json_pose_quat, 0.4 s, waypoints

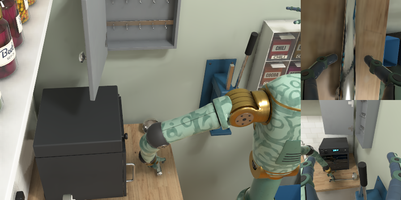R 341 -99 1571, 13 99 -7, 99 -13 8, 83, tips 0 -50 96, 0 49 97. L 235 369 930, 42 -36 -83, 4 -91 41, 31, tips 0 21 96, 0 -21 96. Camera -764 568 2128, 76 -12 -64, -12 -99 4
{"right": {"position": [0.341, -0.099, 1.571], "rotation": [0.428, -0.532, -0.502, -0.530], "gripper": 0.083, "thumb": [0.000, -0.050, 0.096], "index": [0.000, 0.049, 0.097]}, "left": {"position": [0.235, 0.369, 0.930], "rotation": [0.200, 0.955, 0.065, 0.208], "gripper": 0.031, "thumb": [0.000, 0.021, 0.096], "index": [0.000, -0.021, 0.096]}}

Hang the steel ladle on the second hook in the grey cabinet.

{"right": {"rotation": [0.428, -0.532, -0.502, -0.531]}, "left": {"position": [0.235, 0.365, 0.930], "gripper": 0.021, "thumb": [0.000, 0.015, 0.096], "index": [0.000, -0.016, 0.096]}}
